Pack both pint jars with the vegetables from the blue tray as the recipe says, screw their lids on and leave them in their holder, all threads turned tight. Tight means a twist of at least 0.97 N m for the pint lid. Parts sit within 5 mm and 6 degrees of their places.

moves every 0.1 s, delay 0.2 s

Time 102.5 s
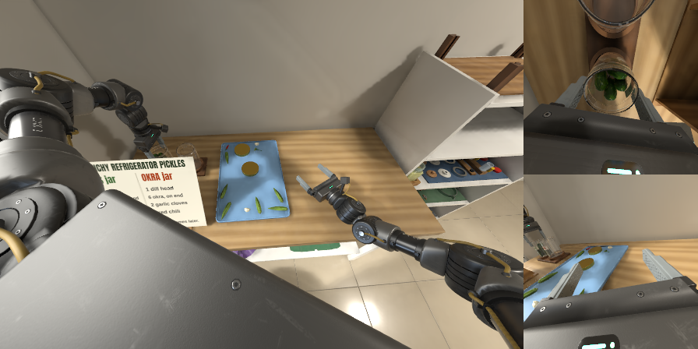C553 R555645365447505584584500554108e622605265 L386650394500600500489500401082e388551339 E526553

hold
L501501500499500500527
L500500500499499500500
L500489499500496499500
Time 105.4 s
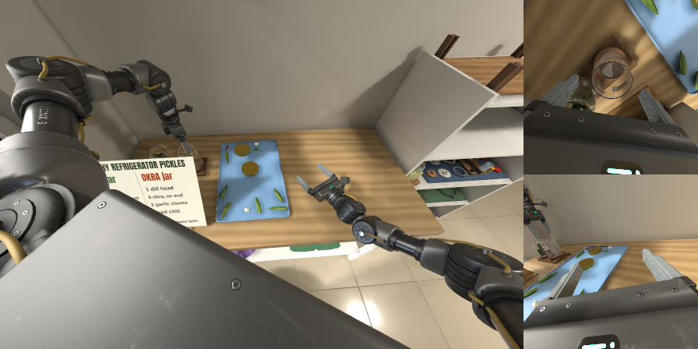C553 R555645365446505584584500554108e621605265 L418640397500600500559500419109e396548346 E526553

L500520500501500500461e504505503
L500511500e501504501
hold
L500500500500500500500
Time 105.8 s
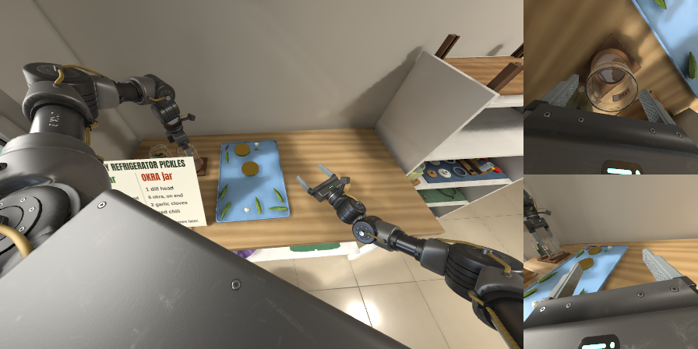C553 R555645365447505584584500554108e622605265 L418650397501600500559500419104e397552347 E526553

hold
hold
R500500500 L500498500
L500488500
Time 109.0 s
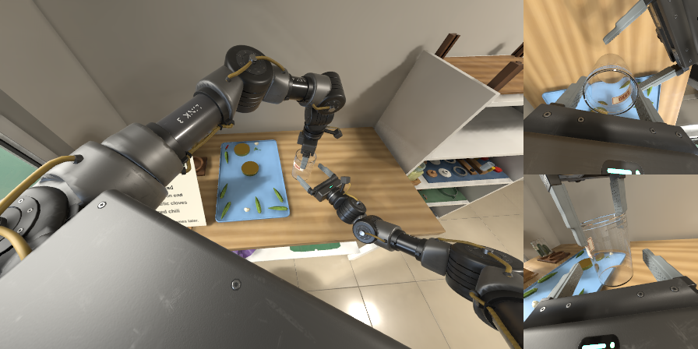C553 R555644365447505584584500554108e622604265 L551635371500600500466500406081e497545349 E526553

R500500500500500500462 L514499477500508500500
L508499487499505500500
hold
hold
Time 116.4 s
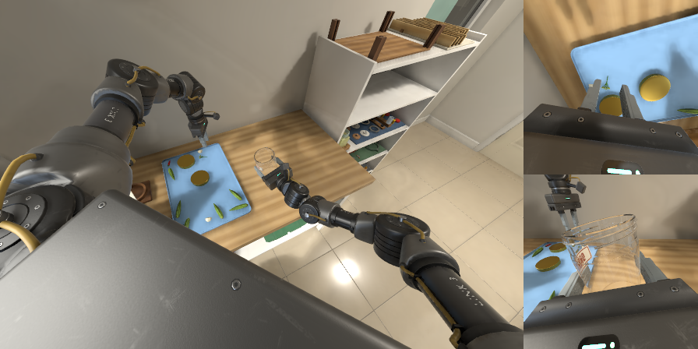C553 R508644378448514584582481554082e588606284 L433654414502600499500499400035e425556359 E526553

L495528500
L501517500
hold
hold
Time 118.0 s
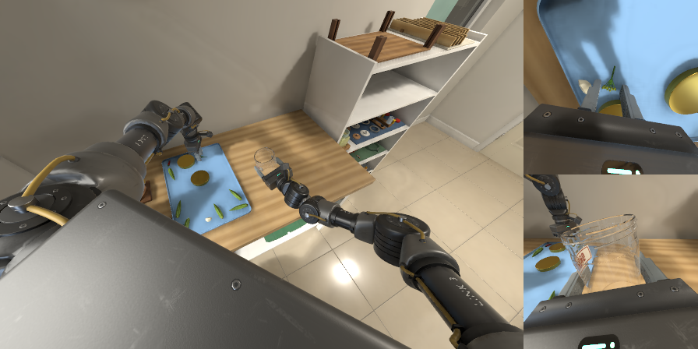C553 R508645378448514584582481554082e588606284 L422678414500600500504500400035e432578356 E526553

hold
hold
L501491499
L501474499
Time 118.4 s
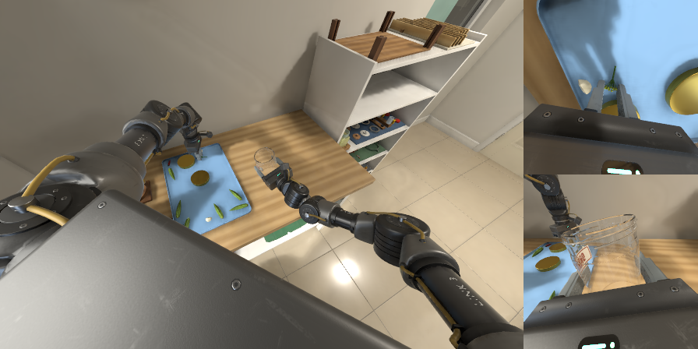C553 R508645378448514584582481554082e588606284 L422678414500600500504500400023e432578356 E526553

L505457499500501500500
L514447496499502499500
L528446493499505497500
L542449491499508496500
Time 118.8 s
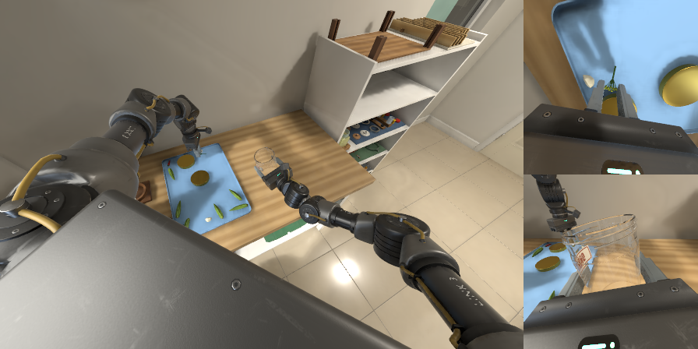C553 R508645378448514584582481554082e588606284 L423669414500600501504501400023e425568357 E526553

L552453490499509496500
L555456489499510496500
L557459487499511496500
L559462483499511495500
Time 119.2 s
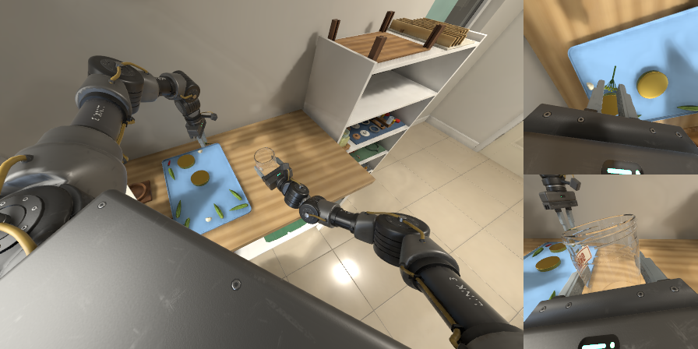C553 R508644378448514584582481554082e588606284 L441646411505600500493501400023e419547357 E526553

L560467479500512495500
L562472475501513496500
L561478471501514496500
L561480467502515496500
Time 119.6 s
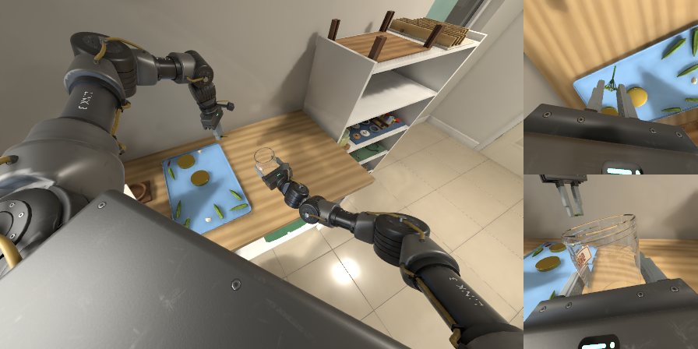C553 R508645378448514584582481554082e588606284 L462633405511599499478502402023e422541358 E526553

L559480462503515496500
L554480457504515496500
L548482455505515497500e514487501
L543485455505515497500e516487501
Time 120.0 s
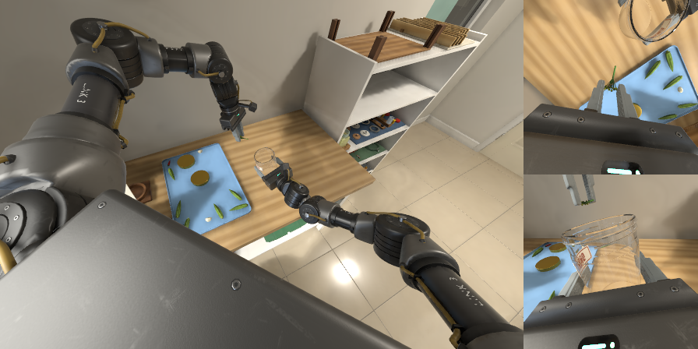C553 R508645378448514584582481554082e588606284 L486624391515599500459506409023e427536358 E526553

L534496464504512498500
L521512481
L510518494500502499500
L503512500
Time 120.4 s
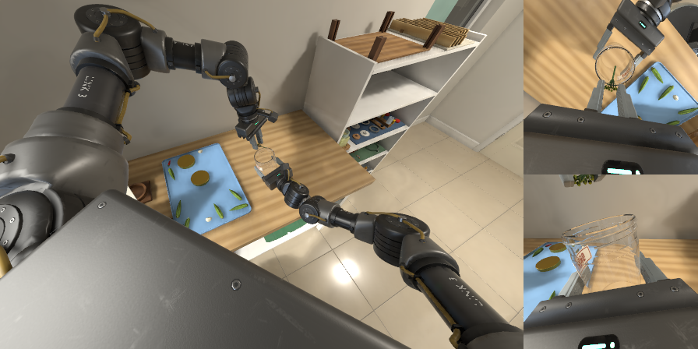C553 R508645378448514584582481554082e588606284 L504619375519598504442514420023e434531359 E526553

hold
hold
hold
hold
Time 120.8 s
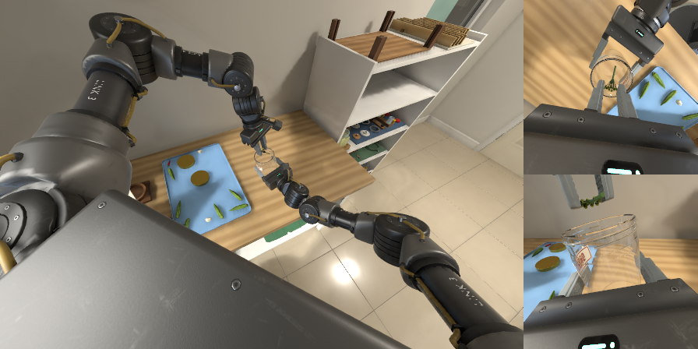C553 R508645377448514584582481554082e588606284 L507624373520598503441515421023e436535360 E526553

hold
hold
L500500501
hold
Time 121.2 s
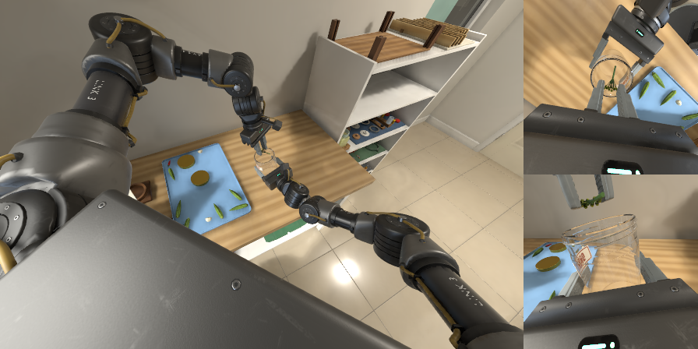C553 R508645378448514584582481554082e588606284 L506623373520598503441515421023e436535360 E526553

hold
hold
hold
L501513498500501500500
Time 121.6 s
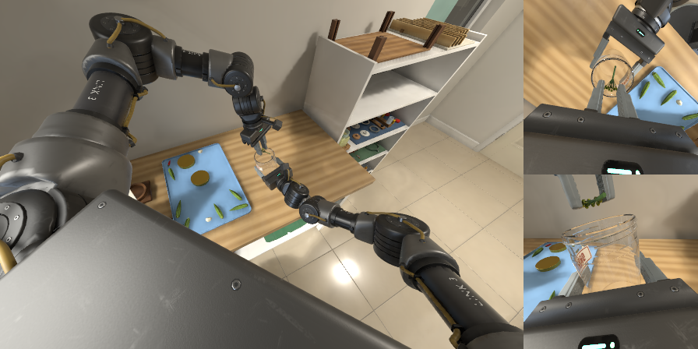C553 R508645378448514584582481554082e588606284 L507623373520598503441515421023e436535360 E526553

L503527497500502500500
L505536498
L507536501
L507533501
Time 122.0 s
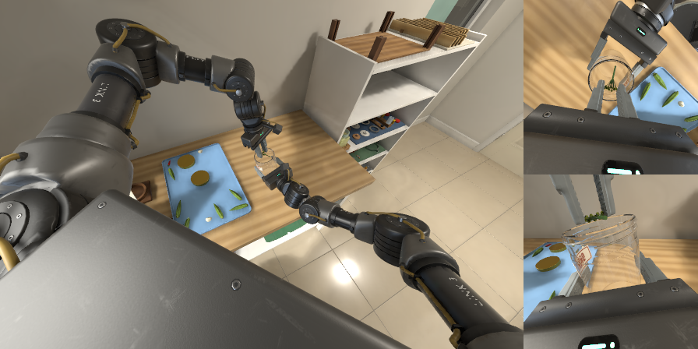C553 R508645378448514584582481554082e588606284 L507629373520598503440515421023e437538361 E526553

L506527500501500500510
L503515499501500500509
hold
L500500499
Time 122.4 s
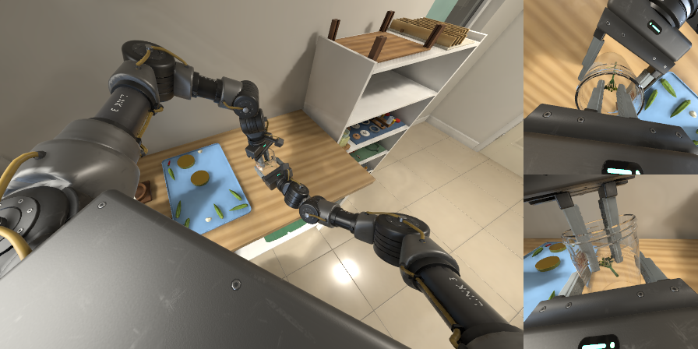C553 R508645378448514584582481554082e588606284 L510642373520598503439514422028e442547362 E526553

hold
hold
R500500500500499501500 L497485500
L494469499499500499500
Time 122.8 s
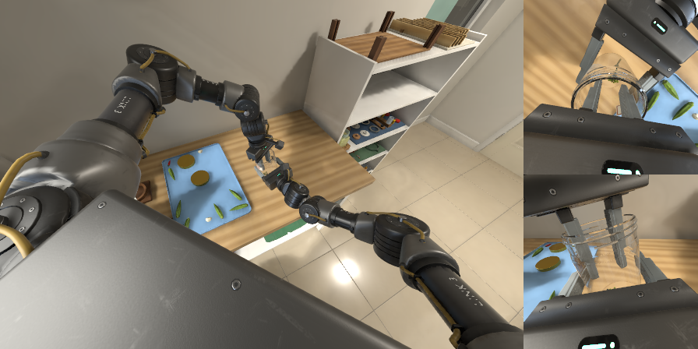C553 R508645378448514584582481554082e588606284 L510644373520598503440515422032e442548362 E526553

L491458499499499499500e484472496
L486458497499495500500e482471495
L478468496499482499500
R501498500500500498500 L470481496498468498500
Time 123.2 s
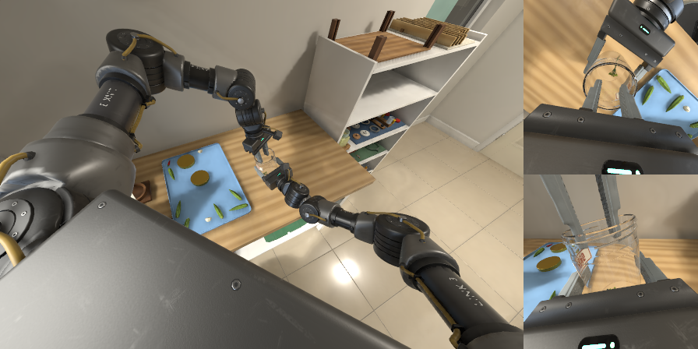C553 R508644378447513584582482555082e588606284 L507631373521598503441515421032e438541361 E526553

R505499500502498490500 L462495496497458497500
R510497502503497482500 L460501496497454496497
R513498502503496479500 L459504495498451496500e464505489
R511497502503496481500 L460504495499450496500e470504489
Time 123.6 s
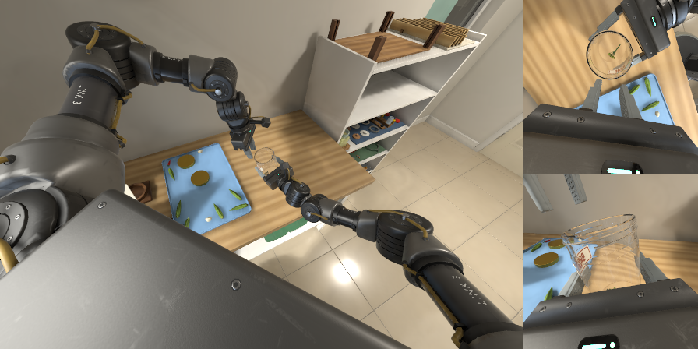C553 R510644378447518583577470556082e591602286 L492625371521597511492513401032e421538357 E526553

R507498500502498489500 L460504494500450496500e472503489
L459505494500451496500e478503490
R500499499500500499500 L458505495501450496500
L459505495502450496500
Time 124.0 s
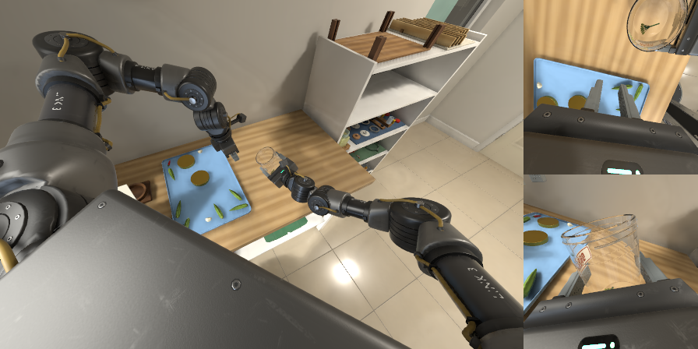C553 R513644378448525582569456557082e594596289 L477627369516596522552511415029e411539353 E526553

L461505495503451497500e494499497
L461505494504450498500e504490501
L463505494505450499500e512487505
L466507492505450499500e520485508
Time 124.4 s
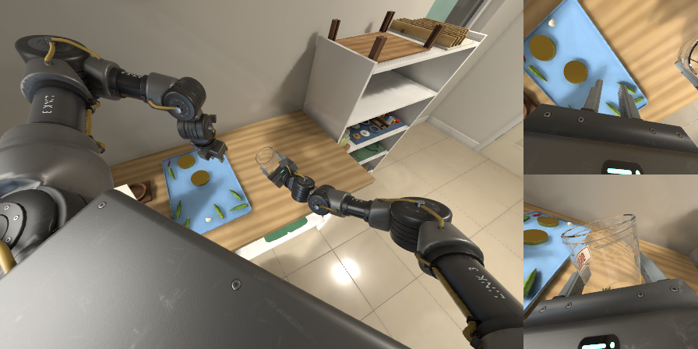C553 R513644378448526582569455557082e595596289 L461629367502595532595509469029e405540350 E526553

L469509491506450500500e530487512
L471510490506450502500e539487514
L475511489506451504500e542494515
L478512487506450505500e541501513
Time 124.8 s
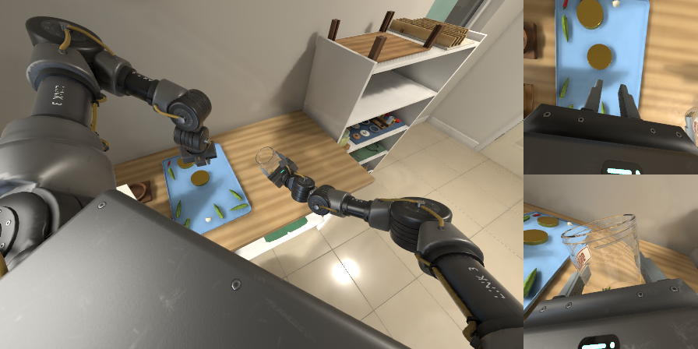C553 R513644378448526582569456557082e594596289 L447632364480592532592506539029e411535353 E526553

L481513486506450506500e540501512
L481514486505451507500e531505509
L482514486504451508500
L481515484503451508500
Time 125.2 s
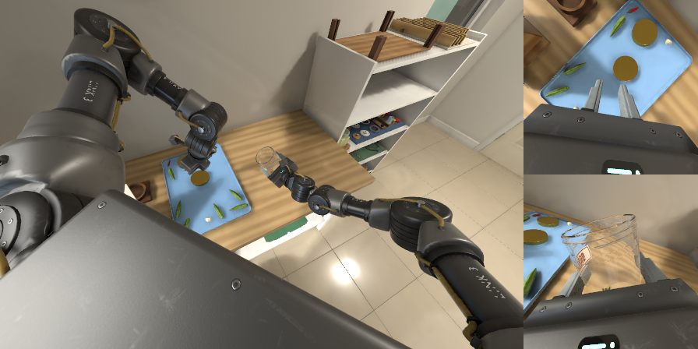C553 R513644378448526582569456557082e594596289 L438637359455588517545506589029e427534358 E526553

R499499500 L481514485501451509500
L481515485499451509500
L482514485498452508500
L482514485497452508500e482521497
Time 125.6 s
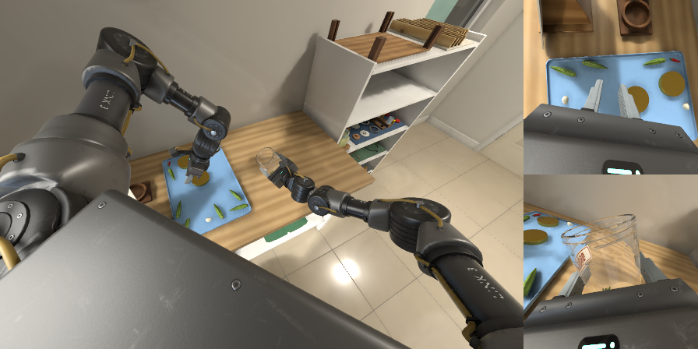C553 R513644378448526582569456557082e594596289 L429645352445580477467504594029e429543360 E526553

L481514485495452507500e479522496
L481515485494451506500e475523491
L481515485493452505500
L481517485493452504500
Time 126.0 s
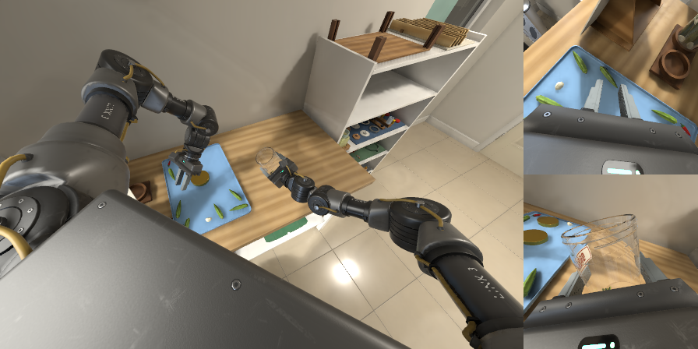C553 R513644378448526582569456557082e594596289 L422649347462573444419502558029e423550359 E526553

L484523487493458502500
L486529489495466501500
L493530494497480500500
L498526497
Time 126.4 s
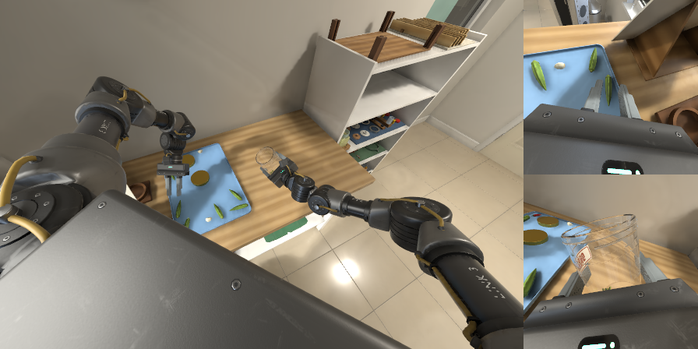C553 R513644379448526582569456557082e595595289 L416658342502565424400500498029e413562354 E526553

L502516499
L501506499
hold
hold
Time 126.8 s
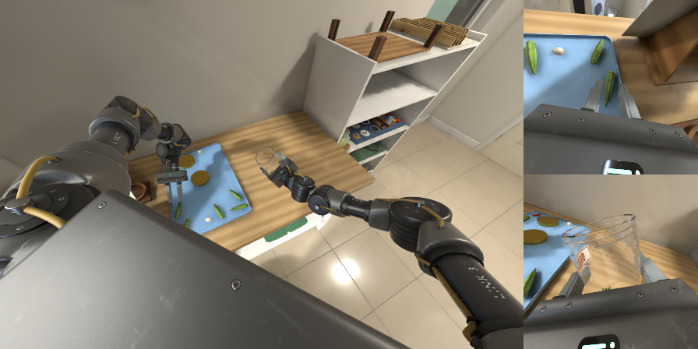C553 R513644378448526582569456557082e594596289 L414667340511564424401500486029e414573352 E526553

hold
hold
L500508498500499500505
L500517495
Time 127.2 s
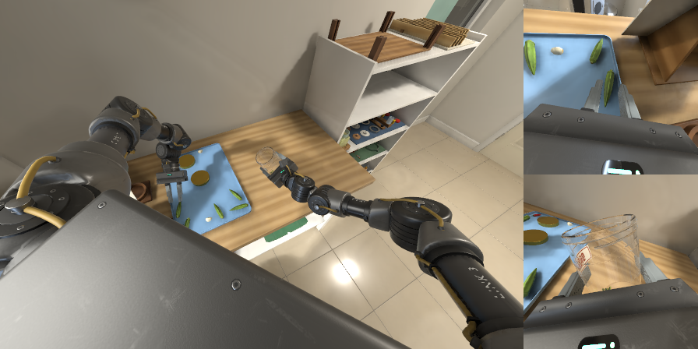C553 R513644379448526582569456557082e594596289 L414667340511564424401500486029e414573352 E526553

L500521493
L501518495501500500500
L501512497
L500506498501500501475
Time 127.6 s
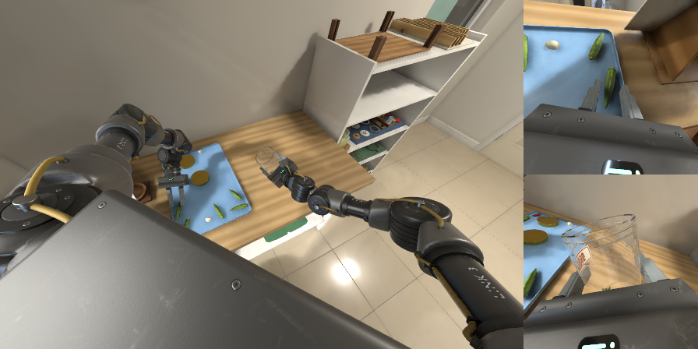C553 R513644378448526582569456557082e594596289 L414673339511564424401500486034e415578351 E526553

L500502499
L500500499500500500500
hold
L500497500
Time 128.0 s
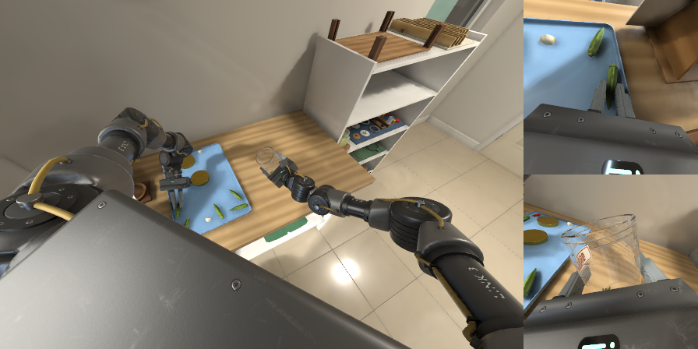C553 R513644379448526582569456557082e594596289 L414676338511565424401500486016e415580351 E526553

L501484500
L502469501501502500500e482469503
L504456504502510500500e486456506
L509451508503520500500
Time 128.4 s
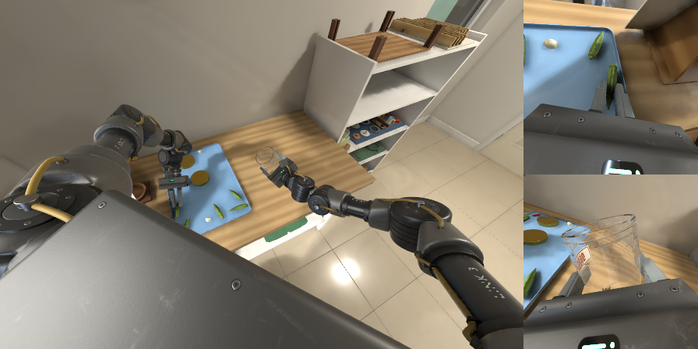C553 R513644378448526582569456557082e594596289 L414672338511564424401500486015e414578350 E526553

L516456514505533500500
L520466518507543500500
L522472521507547499500
L522475522507548497500e536469513
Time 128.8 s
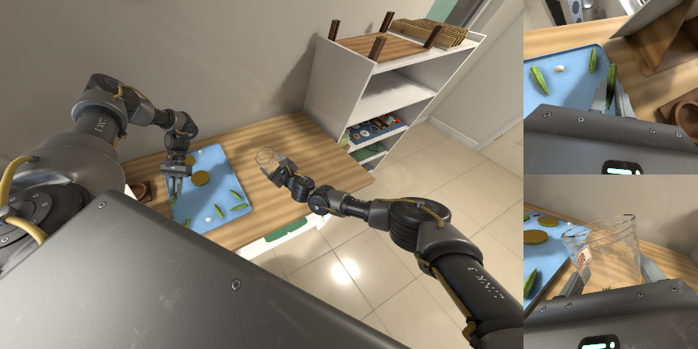C553 R513644379448526582569456557082e594596289 L419654343486570430402500520015e412560354 E526553

L521476522507548496500e536464511
L521476522506548495500e535462507
L521476522505548493500e529463503
L521477521504547493500e519467500
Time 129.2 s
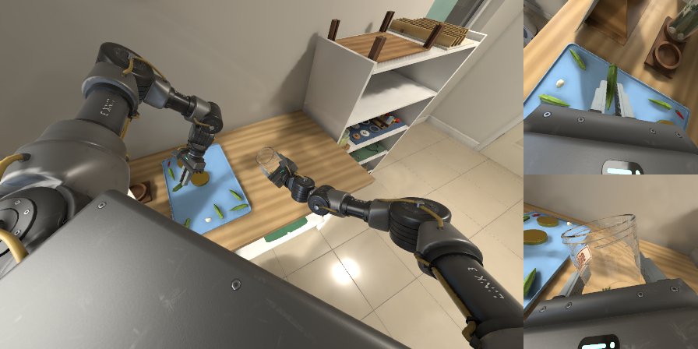C553 R513644378448526582569456557082e594596289 L427645352450577461437499578015e426547359 E526553

L522476522502547492500e509469497
L522478521501548492500e500473495
L521478520500548492500e490476493
L522479518499547492500e481477491
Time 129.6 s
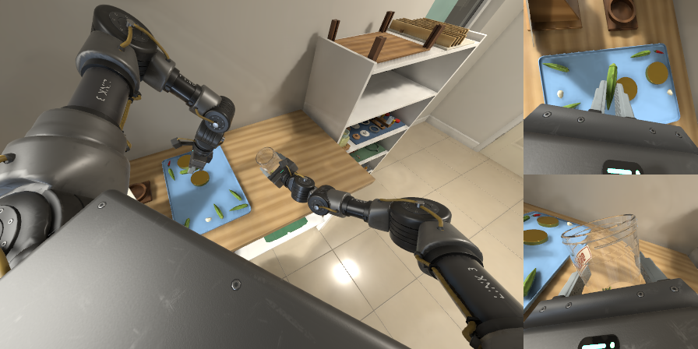C553 R513644378448526582569456557082e594595289 L436635361446584502500498600015e434533359 E526553

L524481516497547493500e472485490
L526483513496547494500
L527485509496548495500
L528487506496549496500
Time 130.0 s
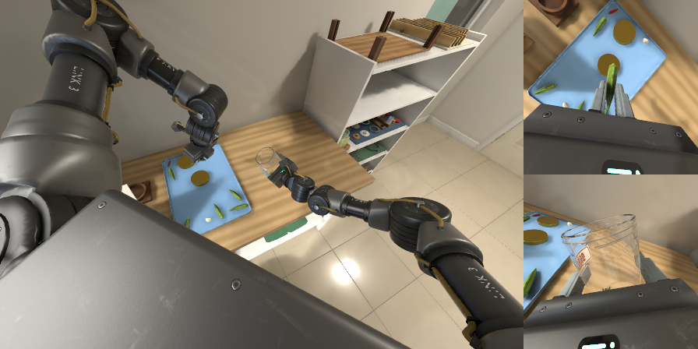C553 R513644379448526582569456557082e594596289 L446627368467590530563498578015e428524356 E526553

L530489503495549497500
L532490500495549498500e460520487
L534492498495548498500
L533493497495548499500e476519492
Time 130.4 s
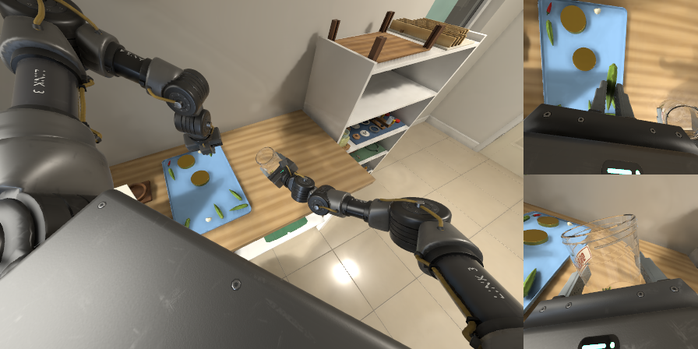C553 R513644379448526582569456557082e594596289 L458621370496593537598497520015e412524351 E526553

L534493497495549500500e487514496
L534493496495549501500e498508501
L534493497496549502500e508499505
L534493497496548502500
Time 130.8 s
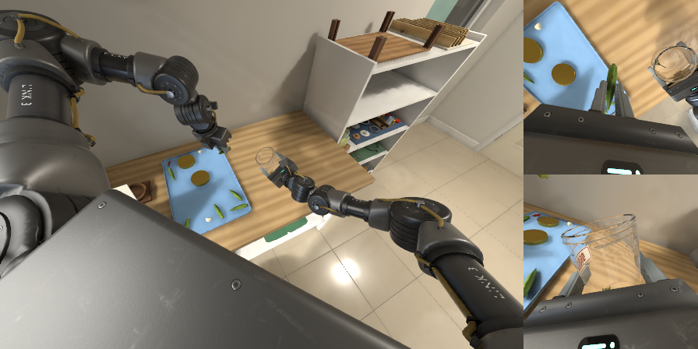C553 R513644378448526582569456557082e594596289 L472618369518595525588496453015e403531348 E526553

L534496498497544502500
L533499499498537502500
L529506501499523502500
L523511503500510501500
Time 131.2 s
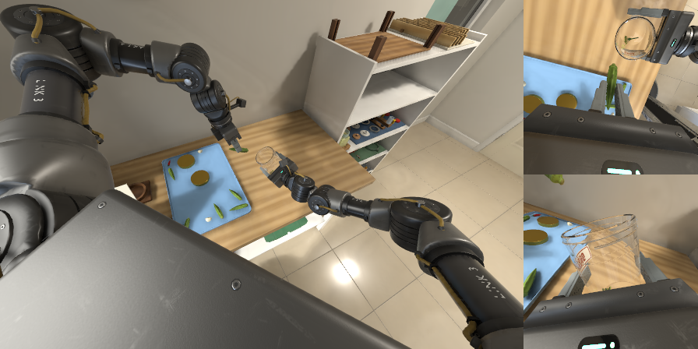C553 R513644379448526582569456557082e594595289 L486616369525597505542494410015e410530351 E526553

L513509502
hold
hold
hold
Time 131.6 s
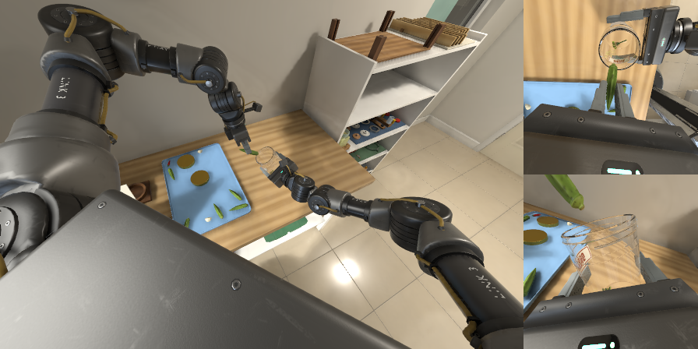C553 R513644378448526582569456557082e594595289 L493619369524597501529494404015e420531355 E526553

hold
hold
L509506501499501500500
L518513503498502499500
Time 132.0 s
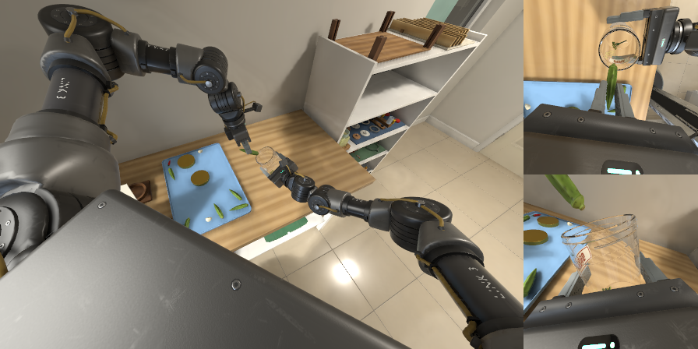C553 R513644379448526582569456557082e594595289 L494619369524597501529494404015e420531356 E526553

L523517504
L524517505e525508508
L523517505e526508507
L522516505e524509506
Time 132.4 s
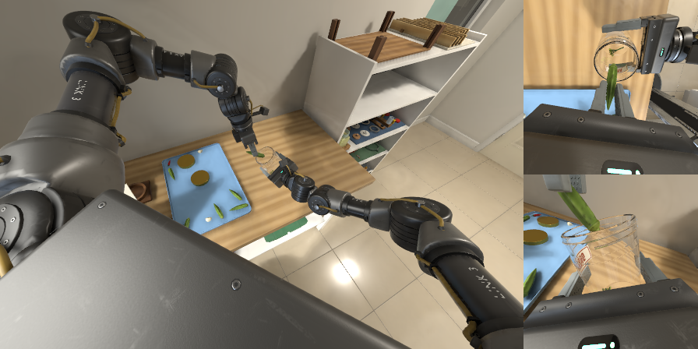C553 R513644378448526582569456557082e594596289 L501624371525597499527492404015e426534358 E526553

L520514505e522510505
L518512504500500500510e518509504
L511508502500500500508e512505502
hold
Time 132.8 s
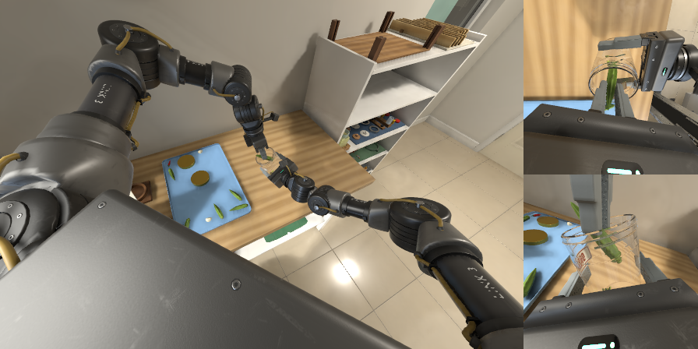C553 R513644379448526582569456557082e594596289 L510632373525597499527492404016e439539361 E526553

hold
hold
hold
hold
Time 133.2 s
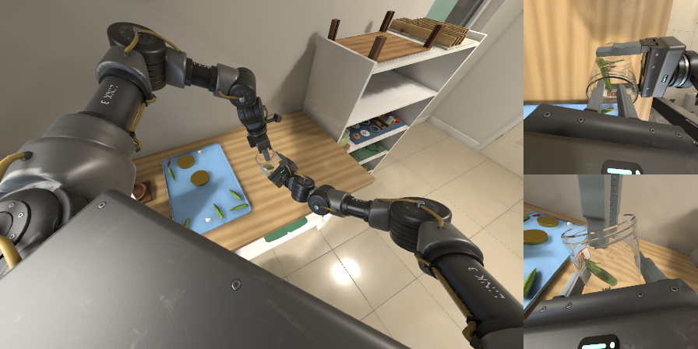C553 R513644379448526582569456557082e594596289 L511633373525597499527492404023e440539361 E526553

hold
hold
hold
hold
